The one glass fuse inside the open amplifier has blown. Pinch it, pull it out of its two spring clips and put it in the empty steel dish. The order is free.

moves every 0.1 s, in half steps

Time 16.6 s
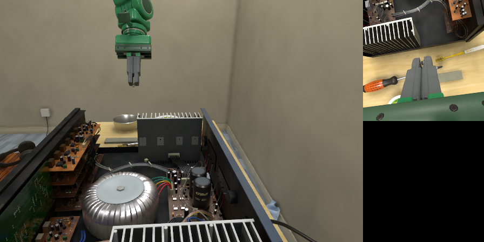C522 R466538414505583445400500491005e431440407

R462534589
R467544585
R468560574
R470566567
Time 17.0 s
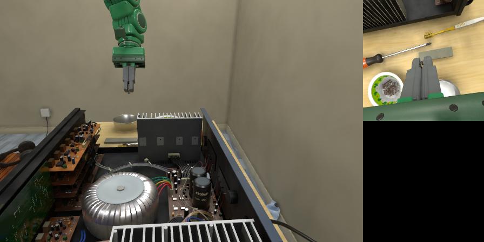C522 R459548431505583445400500491005e428451420

R474566563
R477564555
R485546541
R489532525
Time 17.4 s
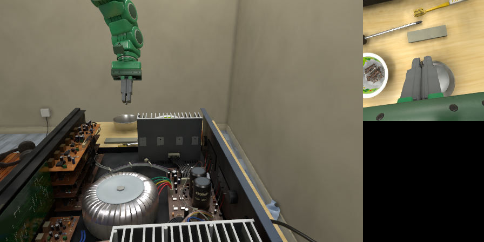C522 R455559441505583445400500490005e427463429

R496516512
hold
hold
hold
R496508505
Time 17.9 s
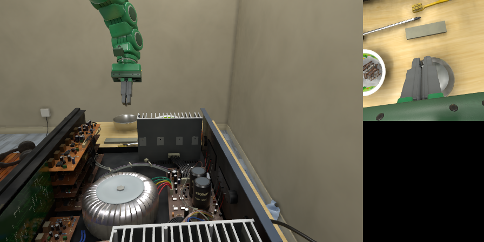C522 R455561442505584446400500490005e427465430

R494520508
R491534516
R489546519
R491554516
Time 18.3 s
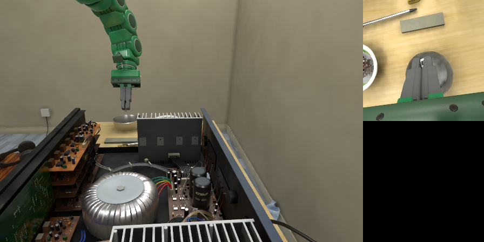C522 R453568445505584445400500491005e427471433

R495554511502500501500
R496550505
R498542499
R500530497
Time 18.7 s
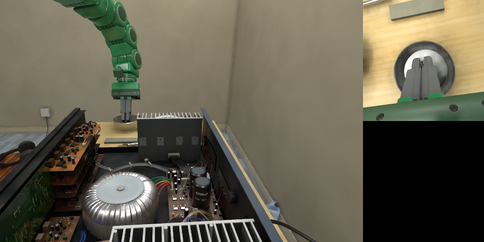C522 R452579446505584446400500491005e428479435

R500518500
R500510500
hold
hold
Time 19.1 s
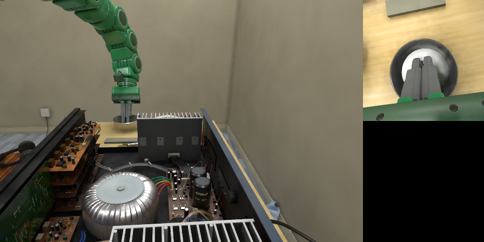C522 R452581446505584446400500491005e429481436

hold
R499500502500500500517
hold
hold
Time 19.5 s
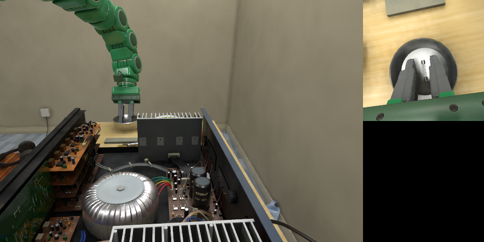C522 R452581447505584446400500490022e429481436

hold
R501494498
R501484498
R500466500
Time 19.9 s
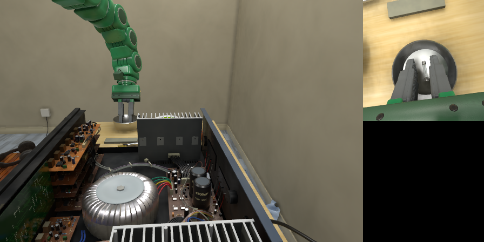C522 R452579446505584446400500491022e428480435

R500448500
R500430500500500500531
R500416500
R502414501500500500540
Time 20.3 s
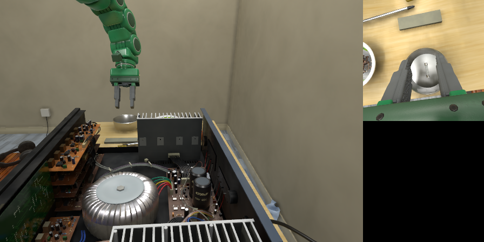C522 R452563446505584447400500490046e427470432

R502424501498500499540
R500442497497500500540
R500460497499500502527
R500478500
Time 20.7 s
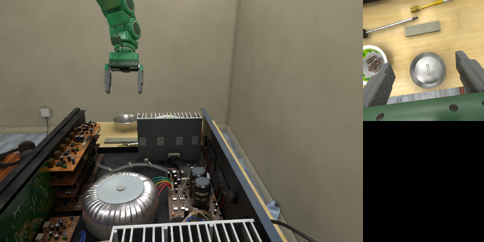C522 R452552446505584446400500490094e425461430

R500492500
hold
hold
hold
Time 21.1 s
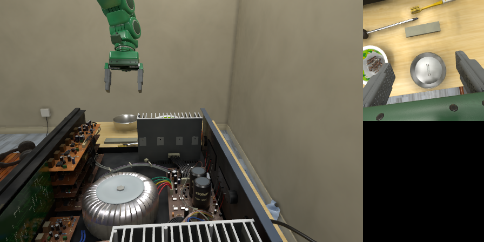C522 R452551446505584446400499490094e425461430

hold
hold
hold
hold
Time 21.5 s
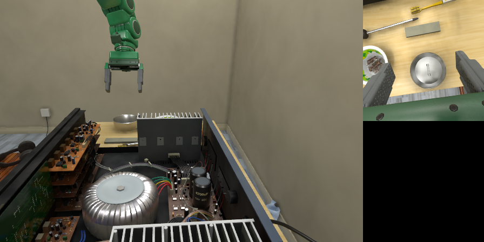C522 R452551446505584446400499490094e425461430

done
